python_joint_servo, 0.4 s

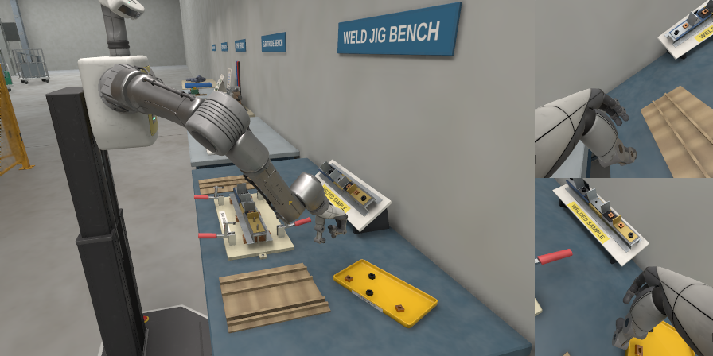R joints 58 70 -106 90 7 -10 90, 633 -386 82, 0 1 -100, 94 34 1, 18, tips 16 26 122, 18 72 124, 7 47 80, -11 43 71. L joints -9 82 -20 122 35 -45 57, 493 500 187, 0 0 -100, -100 -8 0, 50, tips 13 -18 134, 26 -83 136, 7 -84 136, -11 -44 71. Torso joints 915. Base. Camera 247 -1246 649, 21 91 -36, 97 -23 -3
right.servo_j([1.017, 1.223, -1.850, 1.573, 0.117, -0.168, 1.572])
right.gripper.move(0.018)
right.move_thumb(0.016, 0.026, 0.122)
right.move_index(0.018, 0.072, 0.124)
right.move_middle(0.007, 0.047, 0.080)
right.move_ring(-0.011, 0.043, 0.071)
left.servo_j([-0.155, 1.423, -0.348, 2.131, 0.603, -0.792, 0.992])
left.gripper.move(0.050)
left.move_thumb(0.013, -0.018, 0.134)
left.move_index(0.026, -0.083, 0.136)
left.move_middle(0.007, -0.084, 0.136)
left.move_ring(-0.011, -0.044, 0.071)
torso.move(0.915)
base.move(0.000, 0.000, 0.000)

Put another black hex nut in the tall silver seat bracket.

right.servo_j([1.045, 1.110, -1.905, 1.316, 0.308, -0.250, 1.742])
right.gripper.move(0.012)
right.move_thumb(0.016, 0.028, 0.122)
right.move_index(0.018, 0.069, 0.123)
right.move_middle(0.007, 0.047, 0.079)
left.servo_j([-0.156, 1.425, -0.347, 2.133, 0.605, -0.792, 0.993])
left.move_ring(-0.010, -0.043, 0.071)
